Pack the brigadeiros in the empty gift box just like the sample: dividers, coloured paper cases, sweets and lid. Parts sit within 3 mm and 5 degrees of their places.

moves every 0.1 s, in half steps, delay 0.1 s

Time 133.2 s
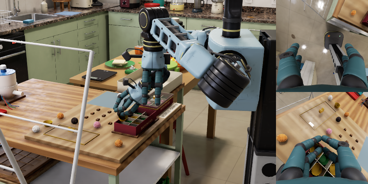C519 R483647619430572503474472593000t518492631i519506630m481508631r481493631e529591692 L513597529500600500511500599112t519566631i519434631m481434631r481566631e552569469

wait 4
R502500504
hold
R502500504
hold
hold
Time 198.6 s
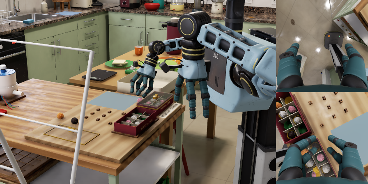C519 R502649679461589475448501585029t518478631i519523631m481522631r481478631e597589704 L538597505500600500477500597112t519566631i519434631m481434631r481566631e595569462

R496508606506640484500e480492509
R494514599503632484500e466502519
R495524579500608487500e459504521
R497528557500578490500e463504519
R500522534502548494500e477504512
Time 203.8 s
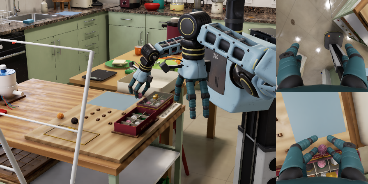C519 R500655694474593525570500572022t518482631i519520631m481520631r481482631e585590709 L538597505500600500477500597112t519566631i519434631m481434631r481566631e595569461

R487470390510628503500
R495474387512630502500
R505476382512630502500
R516476378513630500500
R525476373513630497500e342462431
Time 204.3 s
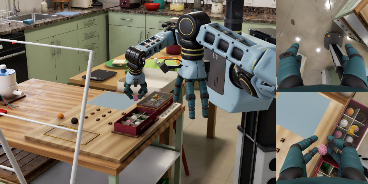C519 R498649672503591541600500494021t518482631i519520631m481520631r481482631e548587710 L537597505500600500477500597112t519566631i519434631m481434631r481566631e595569462

R536478369509630495500e370466428
R543480367509630492500
R547490371508626491500
R545500379505618491500
R537514406502592491500
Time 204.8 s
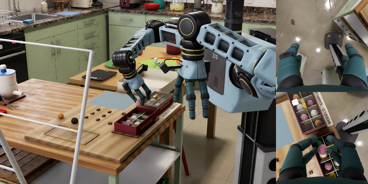C519 R506646647537588529560501420021t518482631i519520631m481520631r481482631e522581697 L538597505500600500477500597112t519566631i519434631m481434631r481566631e595569461

R525524438499564494500
R515522466
R507514485498518499500
hold
hold
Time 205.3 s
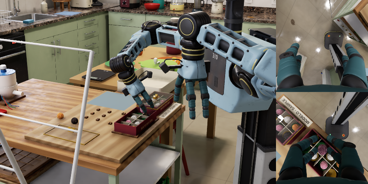C519 R510649636548587515529500404021t518482631i519520631m481520631r481482631e518583694 L538597505500600500477500597112t519566631i519434631m481434631r481566631e595569461

hold
R503500500
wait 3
R503506503
R503516503
R503530503
R503538503
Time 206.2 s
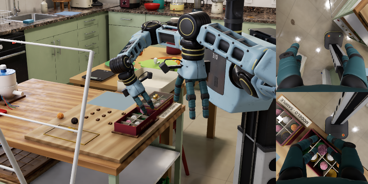C519 R510650636548587514528500404021t518482631i519520631m481520631r481482631e518583694 L538597505500600500477500597112t519566631i519434631m481434631r481566631e595569461

R502538501
R503532503
R502520501
hold
hold
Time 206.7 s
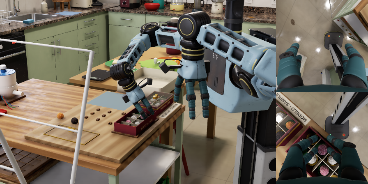C519 R510657636548586514528500404021t518482631i519520631m481520631r481482631e517585693 L538597505500600500477500597112t519566631i519434631m481434631r481566631e595569461

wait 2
Rm500499500r500499500
Rm500499500r500499500
Rt500498500i500502500m500502500r500498500
Rt500496500i500503500m500503500r500498500
Rt500497500i500503500
hold
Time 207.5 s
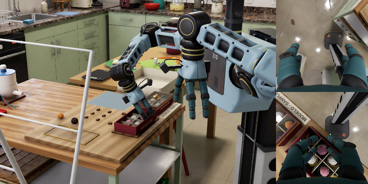C519 R510657636548587514528500404024t518480631i519521631m481522631r481479631e517585693 L538597505500600500477500597112t519566631i519434631m481434631r481566631e595569461

R503492500m500502500
R503476500m500502500
R503450500
R502420501m500503500
R502410501t500499500m500499500
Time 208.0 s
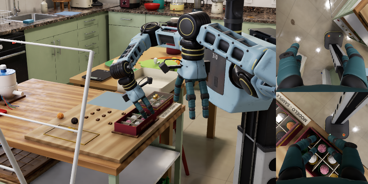C519 R510654636548587514528500404028t518479631i519523632m481523631r481479631e517584694 L538597505500600500477500597112t519566631i519434631m481434631r481566631e595569461

R502418501r500499500
R503442500e505480504
R503466500e502486501
Re500488500
hold
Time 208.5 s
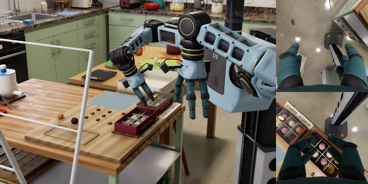C519 R510641636548587514528500404029t518478631i519523632m481523631r481478631e519581695 L538597505500600500477500597112t519566631i519434631m481434631r481566631e595569461

hold
hold
hold
R502500501 B500500495
B500500481
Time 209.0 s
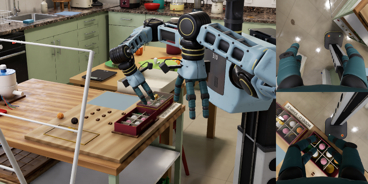C519 R511640636548587514528500404029t518478631i519523632m481523631r481478631e519580695 L538597505500600500477500597112t519566631i519434631m481434631r481566631e595569461

B500500463
B500500450
B500500448
B500500457
B500500475
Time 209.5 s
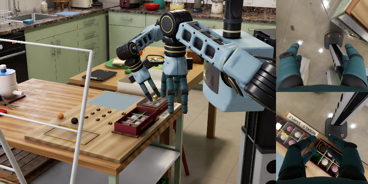C519 R518640648550587507513500401029t518478631i519523632m481523631r481478631e534580704 L525597514500600500492500600112t519566631i519434631m481434631r481566631e577569463

hold
hold
hold
hold
hold
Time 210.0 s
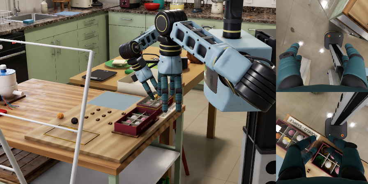C519 R520640650550587505510500401029t518478631i519523632m481523631r481478631e539580707 L524597516500600500494500600112t519566631i519434631m481434631r481566631e572569464

R490492500500488500500t500497500i500502500m500503501r500497500
R473486495500474500500
R441486490501444498500m500502500
R409494484501414498500m500501500
R381504477503388497500e395466398
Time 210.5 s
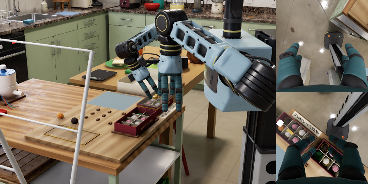C519 R514638650548586514528500404033t518475631i519525632m481525631r481475631e535579704 L524597516500600500494500600112t519566631i519434631m481434631r481566631e572569464

R365510474503372497500e399450377
R357514475504362498500e416452379
R353516477503358500500e436468392
R354516478504356501500e455484416
R353518480504356501500e470492439
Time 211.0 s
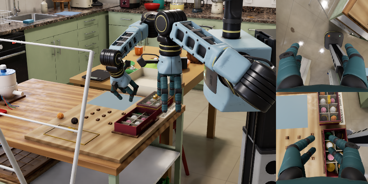C519 R487641646522585548591499459034t518475631i519525632m481525631r481475631e516572683 L523597516500600500494500600112t519566631i519434631m481434631r481566631e572569464

R352518481505356504500e482502465
R351520483505354504500
R352520484505354507500
R352520487505354507500
R355526487502358507500
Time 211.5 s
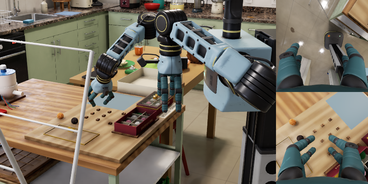C519 R456645642473584547585499552034t518475631i519525632m481525631r481475631e512572675 L524597516500600500494500600112t519566631i519434631m481434631r481566631e572569464

R363532490502366507500
R390536492501392508500
R422536497501422508500
R457526501501454506500
R480514502499476504500
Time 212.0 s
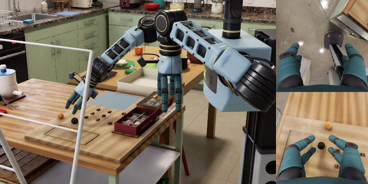C519 R433652639446583516527499596034t518475631i519525632m481525631r481475631e514576679 L523597516500600500494500600112t519566631i519434631m481434631r481566631e572569464

hold
hold
hold
hold
hold
hold
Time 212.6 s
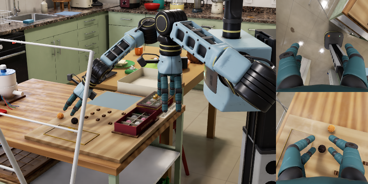C519 R431653639444582511520500598034t518475631i519525632m481525631r481475631e514578680 L524597516500600500494500600112t519566631i519434631m481434631r481566631e572569464

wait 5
R504508501
R504518501
R504536501
R503550500e490520484
R503550500
R503540500
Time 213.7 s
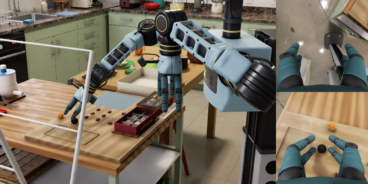C519 R431659639444582511520500598034t518475631i519525632m481525631r481475631e514580680 L524597516500600500494500600112t519566631i519434631m481434631r481566631e572569464

R503526500
hold
hold
hold
hold
Rt500507500i500495500m500495500r500507500
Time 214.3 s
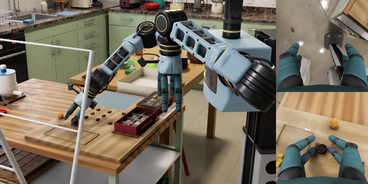C519 R431664639444582511520500598034t518475631i519525632m481525631r481475631e513582678 L524597516500600500494500600112t519566631i519434631m481434631r481566631e572569464

hold
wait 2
Rm500496500r500504500
Rm500494499r500506499
Rm500493498r500508498
Rm500492497r500509497
